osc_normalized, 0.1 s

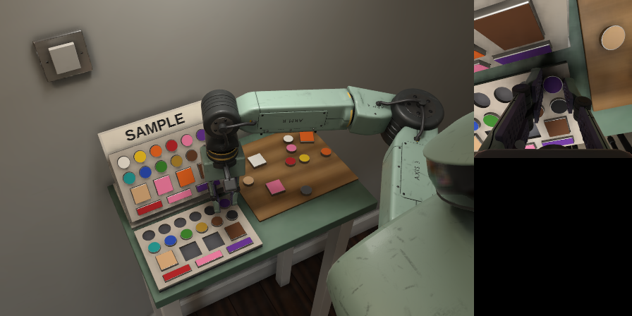R 645 56 33, 0 0 -100, -32 -95 0, 27. Base. Camera 63 354 833, 61 -35 -72, -51 -86 -1

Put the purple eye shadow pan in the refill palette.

[0.000, 0.000, 0.000, 0.000, 0.000, 0.000, 0.35, 0.000, 0.000, 0.000]
